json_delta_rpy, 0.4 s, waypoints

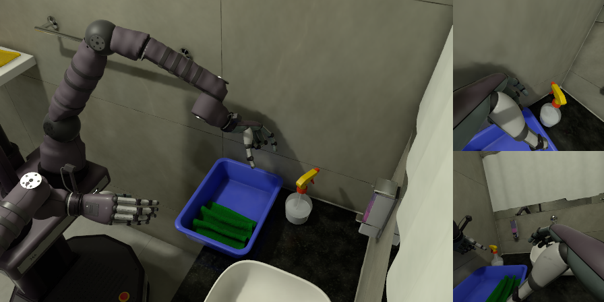R 473 47 287, 45 72 -53, 87 -22 43, 114, tips 15 -24 137, 21 109 141, 4 109 141, -13 110 136, -28 111 118. L 703 397 244, 59 -23 -77, -31 -95 5, 64, tips 15 13 140, 15 -97 141, 6 -35 80, -9 -32 70, -22 -32 62. Camera 974 -447 1102, -31 65 -69, 90 43 0

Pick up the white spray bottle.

{"right": {"position": {"x": 0.2, "y": 0.0, "z": -0.1}, "rotation": {"roll": 0.1, "pitch": 0.0, "yaw": 0.1}}, "left": {"position": {"x": 81.2, "y": 25.4, "z": -56.1}, "rotation": {"roll": 5.0, "pitch": -5.0, "yaw": -5.6}, "thumb": {"thumb_x": -0.7, "thumb_y": 0.4, "thumb_z": -0.1}, "middle": {"middle_x": 0.1, "middle_y": -0.1, "middle_z": 0.3}, "ring": {"ring_x": 0.8, "ring_y": 0.0, "ring_z": -0.1}, "little": {"little_x": 0.0, "little_y": -0.8, "little_z": 0.3}}}
